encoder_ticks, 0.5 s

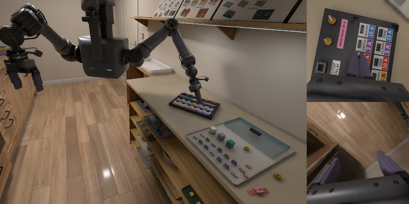R joints 136 5 -132 70 -74 55 145, 566 -113 279, 0 0 -100, 0 100 0, 94. L joints 39 145 -93 120 -21 -2 -41, 74 726 68, 20 41 -89, 90 -44 0, 4. Torso joints 600. Base. Camera 1123 503 572, -88 -9 -47, -13 99 5
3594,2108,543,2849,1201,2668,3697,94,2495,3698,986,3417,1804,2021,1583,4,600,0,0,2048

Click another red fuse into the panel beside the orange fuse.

3594,2108,543,2849,1201,2668,3697,94,2500,3682,971,3415,1813,2005,1579,0,600,0,0,2048
